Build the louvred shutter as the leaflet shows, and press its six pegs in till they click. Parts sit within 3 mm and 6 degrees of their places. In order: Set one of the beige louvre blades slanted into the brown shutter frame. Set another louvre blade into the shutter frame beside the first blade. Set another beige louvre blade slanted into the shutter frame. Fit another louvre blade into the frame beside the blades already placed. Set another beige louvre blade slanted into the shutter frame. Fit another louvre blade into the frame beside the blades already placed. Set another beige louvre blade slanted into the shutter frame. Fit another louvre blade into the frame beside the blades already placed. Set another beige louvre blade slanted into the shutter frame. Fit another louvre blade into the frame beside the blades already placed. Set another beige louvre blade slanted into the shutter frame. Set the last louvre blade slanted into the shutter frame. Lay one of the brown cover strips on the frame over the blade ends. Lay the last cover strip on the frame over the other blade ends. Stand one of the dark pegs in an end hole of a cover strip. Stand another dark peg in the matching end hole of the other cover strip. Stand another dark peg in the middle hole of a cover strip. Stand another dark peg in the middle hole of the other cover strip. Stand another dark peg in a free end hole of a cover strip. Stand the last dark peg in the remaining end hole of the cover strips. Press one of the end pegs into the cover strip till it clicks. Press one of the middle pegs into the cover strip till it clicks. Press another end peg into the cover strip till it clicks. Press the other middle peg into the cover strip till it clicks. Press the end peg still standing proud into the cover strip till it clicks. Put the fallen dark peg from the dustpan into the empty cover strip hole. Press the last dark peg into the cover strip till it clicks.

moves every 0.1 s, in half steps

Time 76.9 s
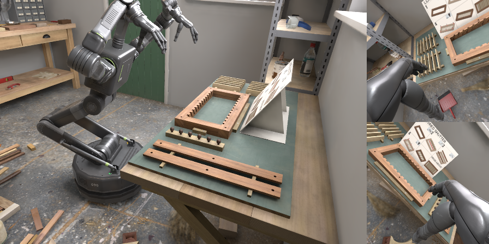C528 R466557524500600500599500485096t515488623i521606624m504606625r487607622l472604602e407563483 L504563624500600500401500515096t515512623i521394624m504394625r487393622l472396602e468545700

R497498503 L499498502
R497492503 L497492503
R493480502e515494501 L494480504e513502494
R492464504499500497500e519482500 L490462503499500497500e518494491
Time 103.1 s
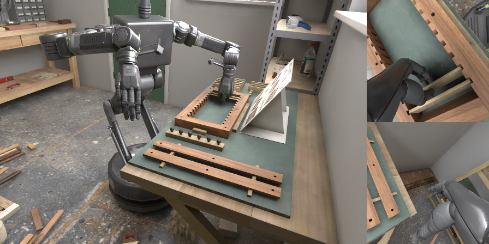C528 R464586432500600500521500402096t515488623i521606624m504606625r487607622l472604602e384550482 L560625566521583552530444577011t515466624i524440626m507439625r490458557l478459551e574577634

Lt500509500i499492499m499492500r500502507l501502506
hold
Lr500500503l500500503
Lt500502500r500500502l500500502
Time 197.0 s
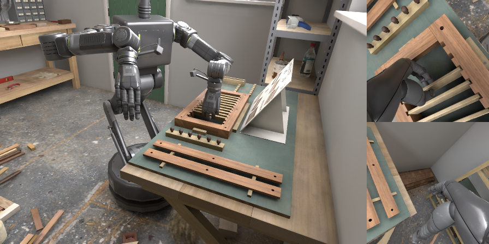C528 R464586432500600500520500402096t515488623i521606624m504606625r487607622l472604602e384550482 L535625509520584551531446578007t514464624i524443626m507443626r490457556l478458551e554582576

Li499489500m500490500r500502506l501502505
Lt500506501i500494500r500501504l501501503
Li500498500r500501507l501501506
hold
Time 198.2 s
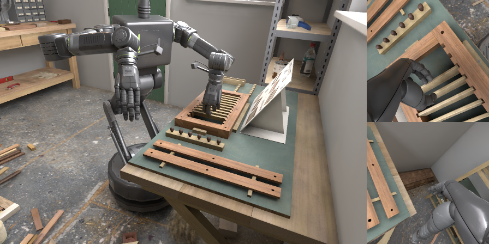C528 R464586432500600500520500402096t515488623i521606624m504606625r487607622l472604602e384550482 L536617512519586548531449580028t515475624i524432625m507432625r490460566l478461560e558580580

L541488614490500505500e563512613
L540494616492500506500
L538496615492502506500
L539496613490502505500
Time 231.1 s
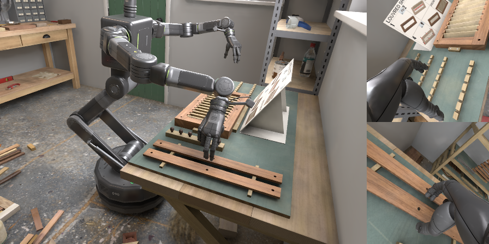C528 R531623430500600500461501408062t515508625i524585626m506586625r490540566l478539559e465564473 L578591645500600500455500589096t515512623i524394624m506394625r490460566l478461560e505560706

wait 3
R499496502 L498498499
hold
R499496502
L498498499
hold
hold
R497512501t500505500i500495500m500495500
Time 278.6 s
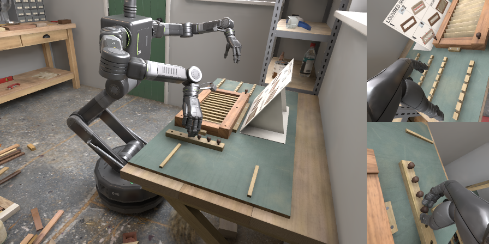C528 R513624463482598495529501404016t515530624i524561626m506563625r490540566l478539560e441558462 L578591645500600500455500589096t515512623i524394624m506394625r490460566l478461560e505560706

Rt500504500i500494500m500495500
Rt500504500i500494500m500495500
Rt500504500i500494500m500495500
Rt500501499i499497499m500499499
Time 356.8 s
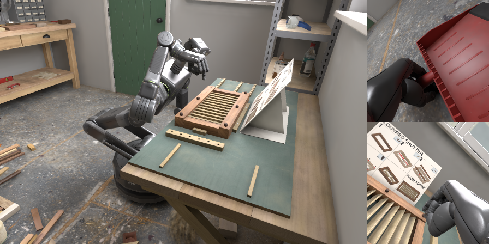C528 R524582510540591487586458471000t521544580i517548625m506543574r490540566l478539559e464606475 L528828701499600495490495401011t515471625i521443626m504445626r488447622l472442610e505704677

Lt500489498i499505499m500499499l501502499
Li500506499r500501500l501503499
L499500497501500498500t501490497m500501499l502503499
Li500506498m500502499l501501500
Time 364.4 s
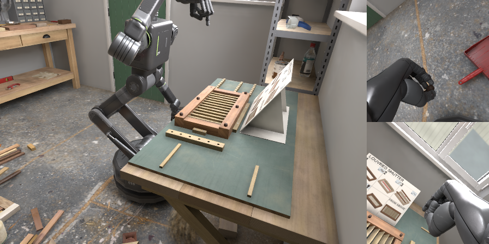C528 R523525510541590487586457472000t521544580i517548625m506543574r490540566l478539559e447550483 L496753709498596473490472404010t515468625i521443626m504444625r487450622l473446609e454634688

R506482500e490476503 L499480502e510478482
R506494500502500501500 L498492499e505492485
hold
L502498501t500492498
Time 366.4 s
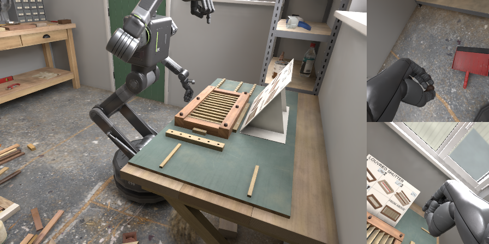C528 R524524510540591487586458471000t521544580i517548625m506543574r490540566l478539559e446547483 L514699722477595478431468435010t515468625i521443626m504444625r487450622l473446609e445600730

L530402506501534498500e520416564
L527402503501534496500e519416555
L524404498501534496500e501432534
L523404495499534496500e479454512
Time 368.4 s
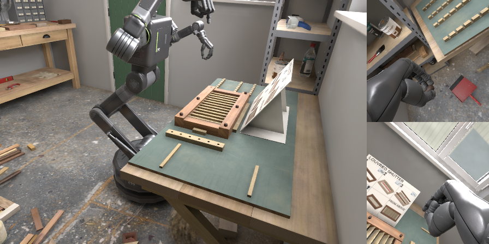C528 R524524510540591487586458471000t521544580i517548625m506543574r490540566l478539559e446547483 L543603701488599504407488536010t515468625i521443626m504444625r487450622l473446609e466587744

L534432450498520495500
L530438455499518496500
L526448462499516496500
L514468477
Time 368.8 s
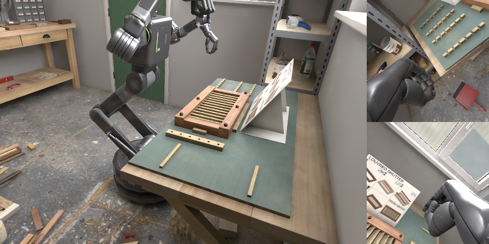C528 R524524510540591487586458471000t521544580i517548625m506543574r490540566l478539559e446546483 L549591693492600505412491547010t515468625i521443626m504444625r487450622l473446609e481579747

L505488491
hold
hold
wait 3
L503500499
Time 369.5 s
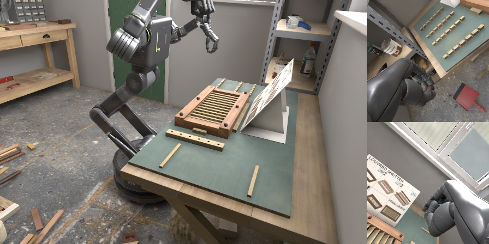C528 R524524510540591487586458471000t521544580i517548625m506543574r490540566l478539559e446546483 L549591692492600504412491547010t515468625i521443626m504444625r487450622l473446609e482578748

hold
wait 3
L501500496
L504502495
L504504495500498500500
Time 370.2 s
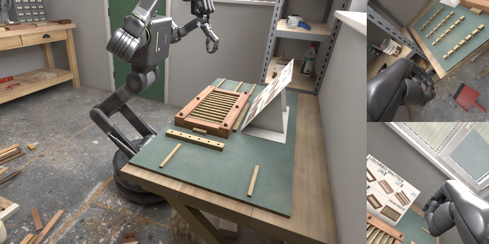C528 R524524510540591487586458471000t521544580i517548625m506543574r490540566l478539559e446546483 L550591692492600504412491547010t515468625i521443626m504444625r487450622l473446609e483578748

L505506493500496500500e505508498
L506508489500494500500e510510497
L509510486498494499500e513512494
L510512484500494500500e515514494
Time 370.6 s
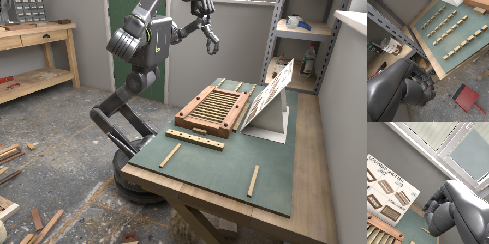C528 R524524510540591487586458471000t521544580i517548625m506543574r490540566l478539559e446547483 L551593689492600503410492543010t515468625i521443626m504444625r487450622l473446609e484580747

L511512481500494500500e519514494
L510512476501494498500e522512493
L514512473499494497500e523510493
L514514471498494499500e526506492
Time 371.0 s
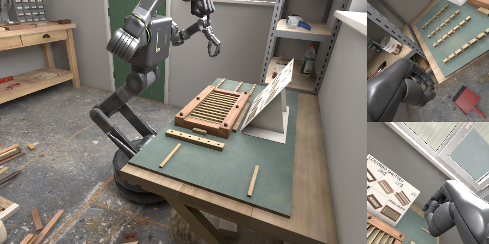C528 R524524510540591487586458471000t521544580i517548625m506543574r490540566l478539559e446547483 L553596684493600503408492539010t515468625i521443626m504444625r487450622l473446609e489582746

L513514469500494500500e530506493
L512512464e534502493
L513510462501496498500e537498492
L514508460e539494492
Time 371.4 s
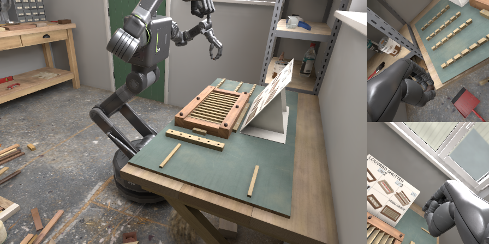C528 R524524510540591487586458471000t521544580i517548625m506543574r490540566l478539559e446547483 L556599678493600503407492537010t515468625i521443626m504444625r487450622l473446609e496582744

L513508462498498499500e537492492
L513506462e537492492
L511504462e537492490
L511502463e538494488
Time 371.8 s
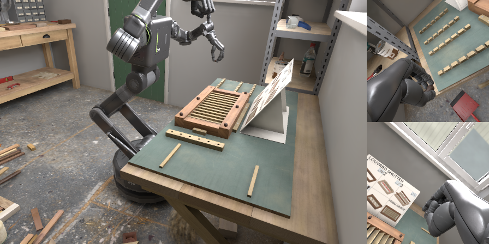C528 R524524510540591487586458471000t521544580i517548625m506543574r490540566l478539559e446546483 L559600669493600503407493536010t515468625i521443626m504444625r487450622l473446609e504580742

L508502465e537502485
L508502465499500497500e536510481
L509502463e539520473
L508500458e544528464
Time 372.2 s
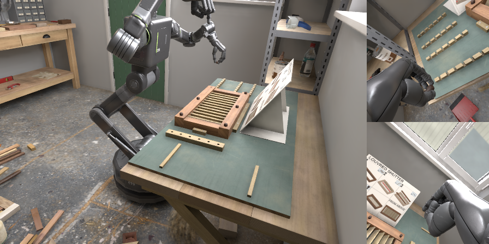C528 R524524510540591487586458471000t521544580i517548625m506543574r490540566l478539559e446547483 L560601662494600502407494536010t515468625i521443626m504444625r487450622l473446609e512581738

L509498450500502500500e553534451
L511496438500504500500
L511494425499506497500
L509490412499508497500e574530414
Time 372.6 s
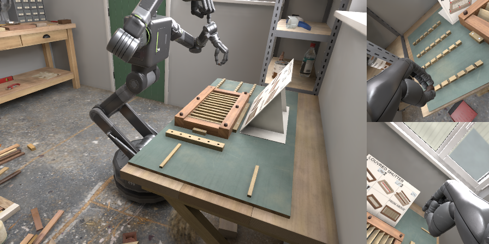C528 R524524510540591487586458471000t521544580i517548625m506543574r490540566l478539559e446547483 L562600648495600502408495539010t515468625i521443626m504444625r487450622l473446609e524589726

L506484403499508497500e578514409
L501480394498510499500e578498404
L496476389498512499500e574484403
L491474387499512497500e568470403
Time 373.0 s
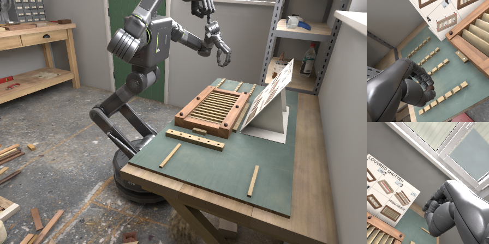C528 R524524510540591487586458471000t521544580i517548625m506543574r490540566l478539559e446547483 L563596626496600502411495546010t515468625i521443626m504444625r487450622l473446609e540589706

L484472387499512497500e562456407
L480474392499512497500e554446413
L478476397499510497500e546440421
L477480407496508499500e536434432
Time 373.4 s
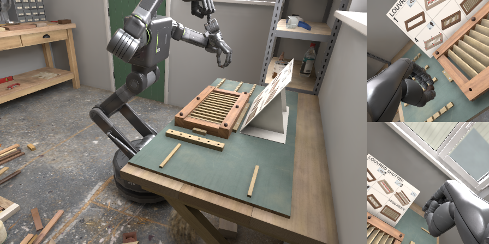C528 R524524510540591487586458471000t521544580i517548625m506543574r490540566l478539559e446547483 L559592603498600502415497552010t515468625i521443626m504444625r487450622l473446609e552579687

L479486421e529430447
L486490438e521428457
L493494453499498497500t501492498m501500500r500501499e516430467
L500496464499496497500e510432476
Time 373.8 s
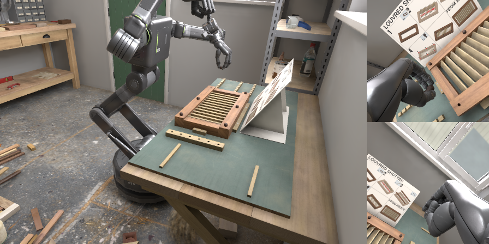C528 R524524510540591487586458471000t521544580i517548625m506543574r490540566l478539559e446547483 L556590590499600502415498552010t515468625i521443626m504444625r487450622l473446609e557564677

L507498475498494499500e506436487
L513496486498494499500e503440497
L517496493499492497500e501446498
L520496498498492499500e499450504
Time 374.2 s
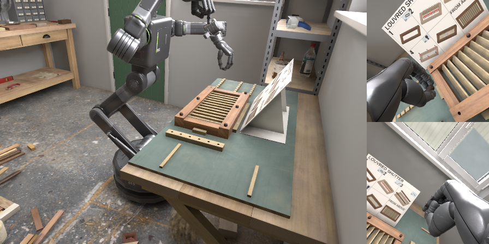C528 R524524510540591487586458471000t521544580i517548625m506543574r490540566l478539559e446547483 L559590587499600501412499548010t515468625i521443626m505444625r487450621l473446609e558551675

L521494501498492499500e497460501
L520494505498492499500e497466508
L517494506498494499500e496470505
L513494505500496500500e497480501
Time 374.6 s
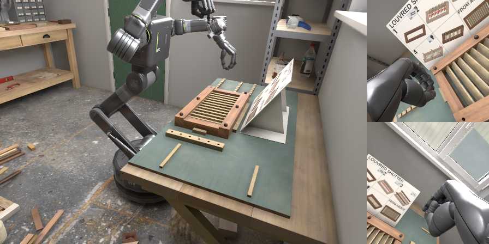C528 R524524510540591488586458471000t521544580i517548625m506543574r490540566l478539559e446546483 L564589587499600500410499544010t515468625i521443626m505444625r487450621l473446609e557543676

L509494505501496498500e498486499
Le499490497
hold
hold
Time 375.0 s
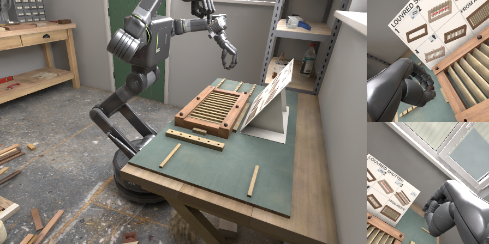C528 R524524510540591488586458471000t521544580i517548625m506543574r490540566l478539559e446547483 L565589587500600500409500542010t515468625i521443626m505444625r487450621l473446609e557541676

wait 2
L499498502
hold
L499498504
L498496506
hold
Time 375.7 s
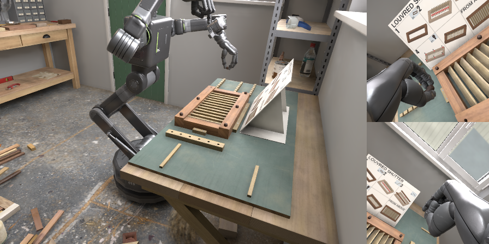C528 R524524510540591488586458471000t521544580i517548625m506543574r490540566l478539559e446547483 L565589587500600500410500543010t515468625i521443626m505444625r487450621l473446609e557541676

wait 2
B500500499
B501497493
B503492481
B504486468
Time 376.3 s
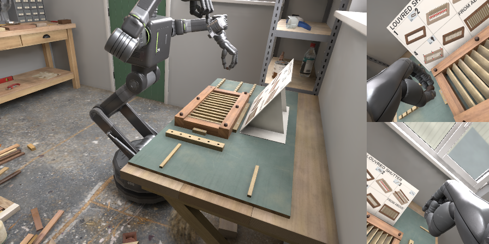C528 R523524508540591487586458470000t521544580i517548625m506543574r490540566l478539559e442547482 L564589585500600500410500544010t515468625i521443626m505444625r487450621l473446609e558541672

B505480456
R496500494500500500500 L495498496 B506475446
B507472438
B507470432
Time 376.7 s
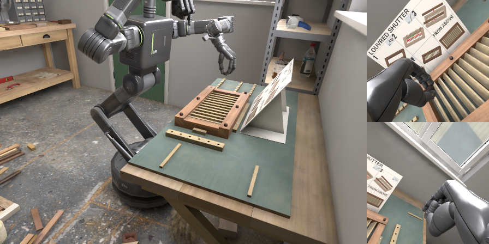C528 R502524486537591480579458456000t521544580i517548625m506543574r490540566l478539559e419547474 L555589555500600500419500558010t515468625i521443626m505444625r487450621l473446609e564541644

B508467427
B508466425
B508466425
B507467427
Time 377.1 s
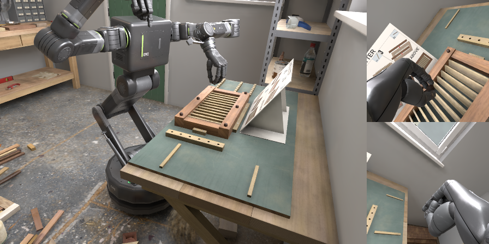C528 R467524462531591472567458439000t521544580i517548625m506543574r490540566l478539559e384547470 L535589517500600500434500575010t515468625i521443626m505444625r487450621l473446609e564541602

B507470432
B506473438
L502498505 B506477448
B505481457
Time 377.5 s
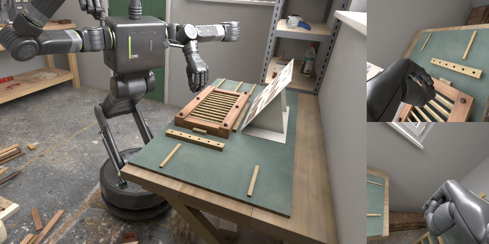C528 R435524449526591467555458428000t521544580i517548625m506543574r490540566l478539559e356546472 L512589491501600500450500586010t515468625i521443626m505444625r487450621l473446609e557541568

B504486468
B503491481
Lm499501499 B502496493
hold
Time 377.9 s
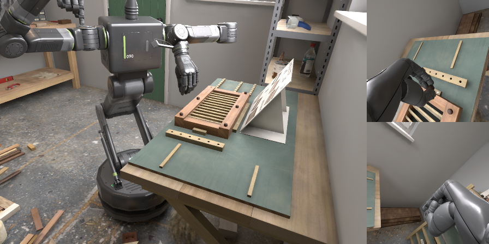C528 R423524448523591465549458424000t521544580i517548625m506543574r490540566l478539559e345547475 L503588483501600500456500590010t515468625i521443626m505444625r487450621l473446609e552541557

hold
hold
hold
hold
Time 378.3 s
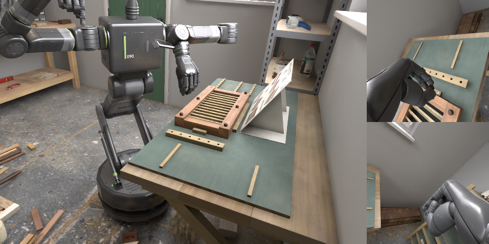C528 R424524447523591465550458424000t521544580i517548625m506543574r490540566l478539559e345547475 L503589483500600500456500590010t515468625i521443626m504444625r487450621l473446609e552541556

hold
hold
L501502492
L509514467
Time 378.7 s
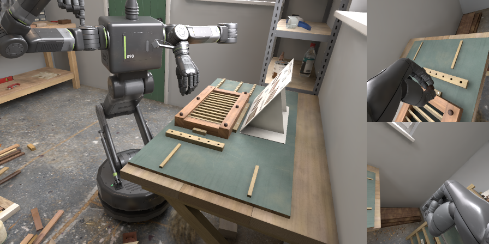C528 R424524447523591465550458424000t521544580i517548625m506543574r490540566l478539559e345547475 L503588483500600500456500590010t515468625i521443626m504444625r487450621l473446609e552541556

L519526439500502500500
L528534419
L531538411500502500500
L532538407500502500500e474518466
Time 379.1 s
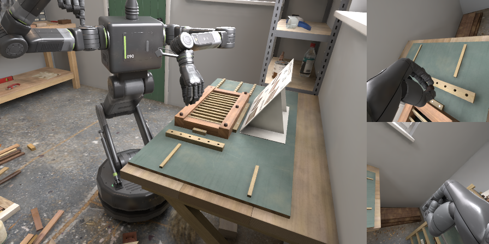C528 R424524447523591465550458424000t521544580i517548625m506543574r490540566l478539559e345547475 L508595468500600500457500590010t515468625i521443626m504444625r487450621l473446609e549546551

L532540407500504500500
L531540405
L530542407
L530542407497502501500
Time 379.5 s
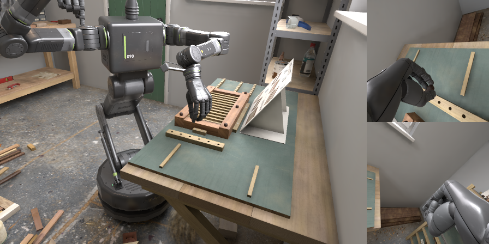C528 R424524447523591465550458424000t521544580i517548625m506543574r490540566l478539559e345547475 L515603450500600501458499591010t515468625i521443626m504444625r487450621l473446609e540552542

L531548411
L524564432498502499500
L514578452e460538474
L507574473
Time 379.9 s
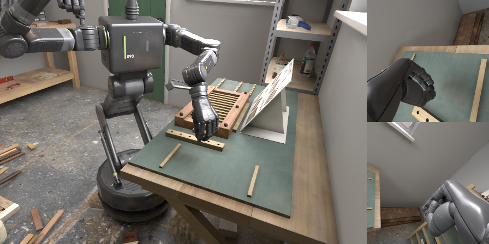C528 R424524447523591465550458424000t521544580i517548625m506543574r490540566l478539559e345547475 L520615436500600501460499592010t515468625i521443626m504444625r487450621l473446609e530560533

L502556488
L499532496
hold
hold
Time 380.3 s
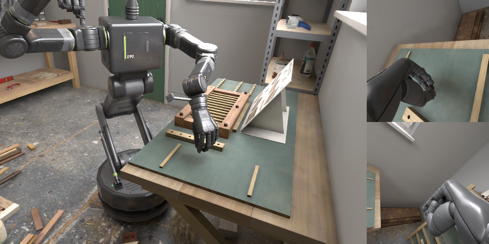C528 R424524447523591465550458424000t521544580i517548625m506543574r490540566l478539559e345547474 L520623435500600500460500592010t515468625i521443626m504444625r487450621l473446609e528564533

hold
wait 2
L500502494
L500504494
hold
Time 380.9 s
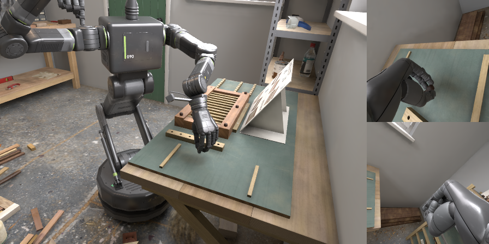C528 R424524447523591465550458424000t521544580i517548625m506543574r490540566l478539559e345547474 L520623434500600500460500591010t515468625i521443626m504444625r487450621l473446609e527564532

L499502496
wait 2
L499508497499500504500t500491498
L499518497498500506500
L501526498497500509500
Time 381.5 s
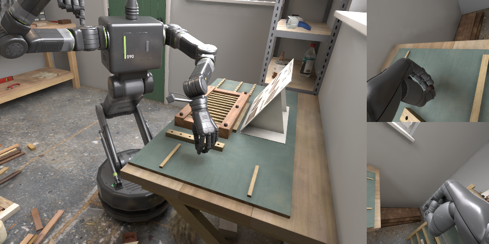C528 R424524447523591465550458424000t521544580i517548625m506543574r490540566l478539559e345547474 L520625434498600499460500592009t515468625i521442626m504444625r487450621l473446609e528565533

L503528499497500509500
L503526499497500508500
L499518496496500505500
L499514496
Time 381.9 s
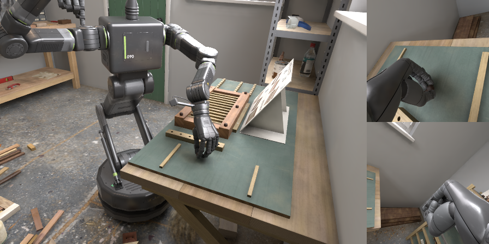C528 R424524447523591465550458424000t521544580i517548625m506543574r490540566l478539559e345547474 L520629434492600497460500592009t515468625i521442626m504444625r487450621l473446609e529569534

L499512497
hold
hold
L501506498t499492498m500500501
hold
